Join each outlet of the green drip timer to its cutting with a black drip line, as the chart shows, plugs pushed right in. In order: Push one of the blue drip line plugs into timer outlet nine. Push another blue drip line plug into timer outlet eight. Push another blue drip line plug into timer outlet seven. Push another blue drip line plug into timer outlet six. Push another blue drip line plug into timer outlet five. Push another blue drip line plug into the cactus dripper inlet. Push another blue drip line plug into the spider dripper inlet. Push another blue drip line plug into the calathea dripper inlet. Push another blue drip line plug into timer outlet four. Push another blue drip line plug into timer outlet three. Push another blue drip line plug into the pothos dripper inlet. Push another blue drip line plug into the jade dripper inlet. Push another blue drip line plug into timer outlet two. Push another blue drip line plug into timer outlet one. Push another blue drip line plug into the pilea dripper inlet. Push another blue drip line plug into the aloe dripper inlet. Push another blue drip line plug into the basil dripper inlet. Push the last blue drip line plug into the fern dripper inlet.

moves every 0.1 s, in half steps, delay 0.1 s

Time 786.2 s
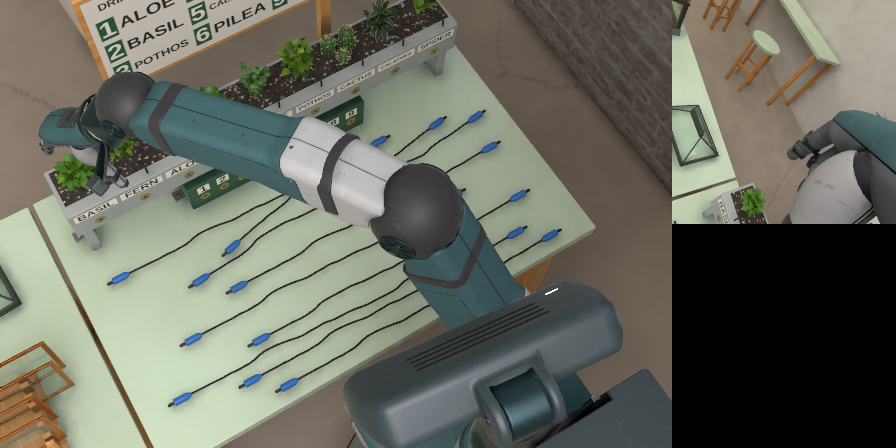C565 R412778402500600500410500543072t515488623i516605624m506544575e520718355

R560538533505502498500t500511501i499489501
R584550546507504499500t500513501i500487501
R592556553509506500500t500511497i500487492
R596562554510506498500t500512490i500487486
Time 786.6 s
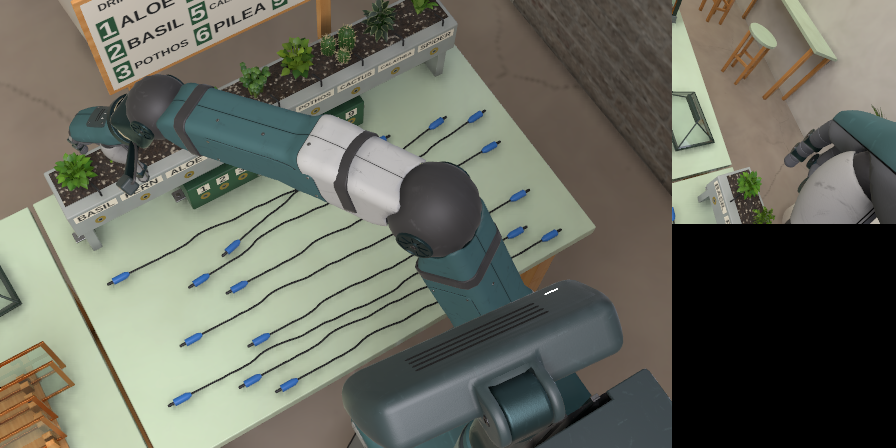C565 R422785407501600503410499544055t515498624i515594625m506544575e526715355

R598562555509508495500t501513483i501488483
R599562558509508495500t500509485i501491489
R601560559509510495500t501511490i502490495
R601562559509510495500t500511496i501490499
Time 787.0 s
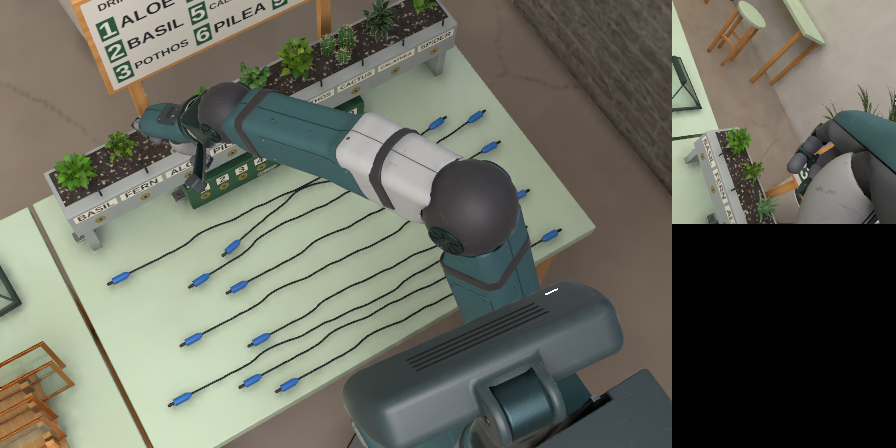C565 R445799420503599510413497550030t516515608i516576608m506544575e536712354

R599562558509510495500t501511499i501495500
R599562558509512495500t500502500i500496500
R601562559509512495500t500499500
R600562560510512494500t500498500
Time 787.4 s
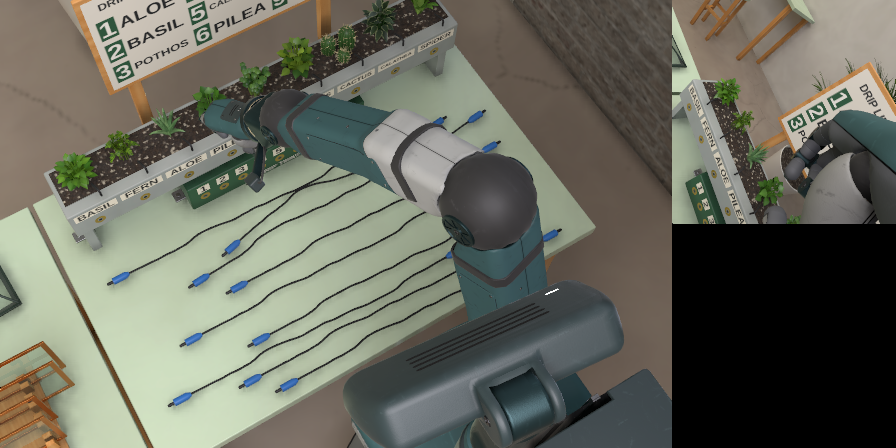C565 R463811429506599515417497555016t517525606i517569608m506544575e538712356

R601562559508512493500t500502500
R601562559508514493500t500500499i500499500
R602562559508514493500t501504499i501495499m500500498
R600560560508514493500t500501500i500498500m500500499
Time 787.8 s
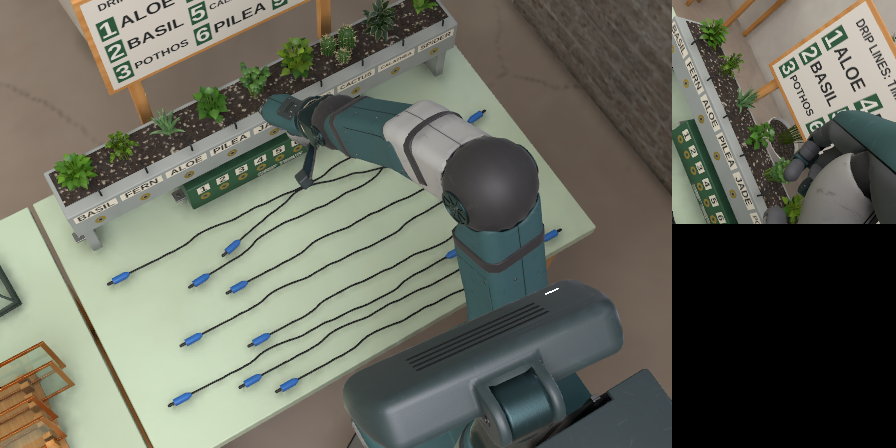C565 R483824441512597520422497563016t517525606i517567608m506544575e539713362

R600562560508514493500t501505499i501496498m500500498
R601562559508514493500t500501501i499503501m500500501
R602562559509514491500
R602562559507514490500t500499501
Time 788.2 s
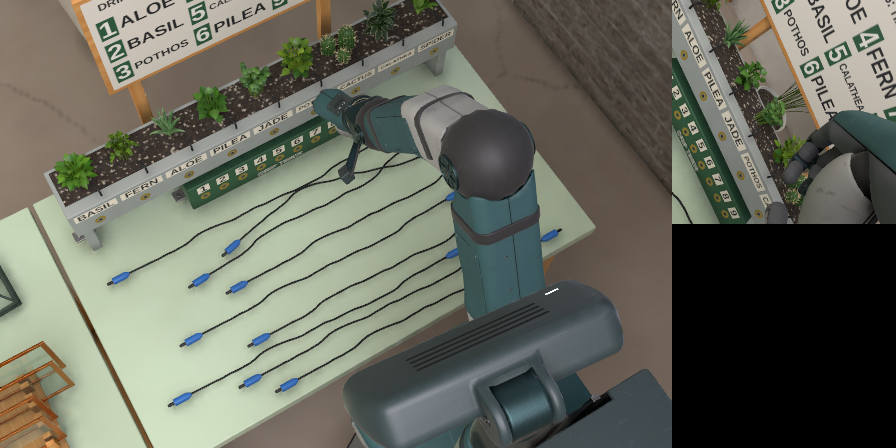C565 R506838454520595524430497571011t517528606i518565607m506544573e540718376

R599562558506514492500i500501500
R591556552506512492500
R574546544505508494500
R545526526503506495500
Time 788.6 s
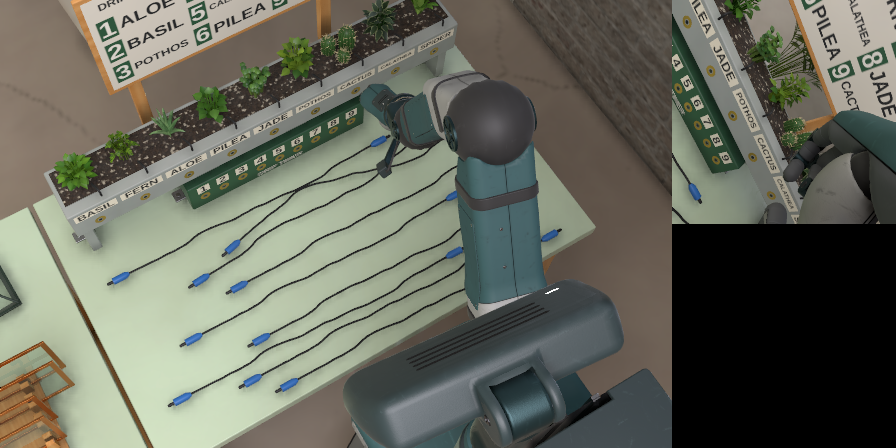C565 R523849463527593525436498576013t517527607i517567608m506544574e542724386

R519508511
hold
hold
R502534505
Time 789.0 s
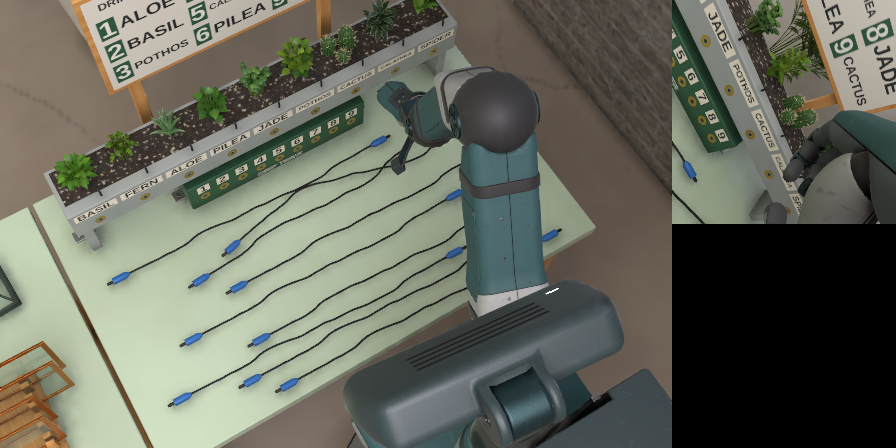C565 R529852466529592525437498578013t517527607i517567608m506544574e544726390

R501570512503500499500
R499596517503498499500
R496602522
R493606530501498498500
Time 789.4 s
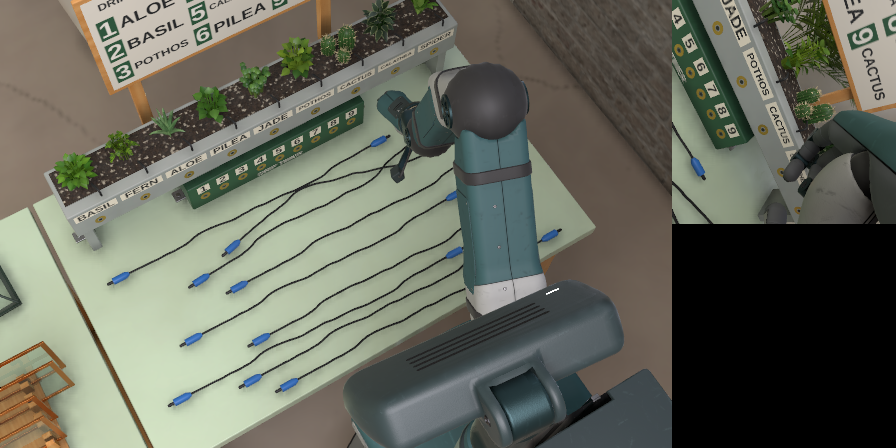C565 R529867469530592526437498578013t517527607i517567608m506544574e541739403

R487604536503496499500
R477598549503496499500
R469590556503494499500
R471588557
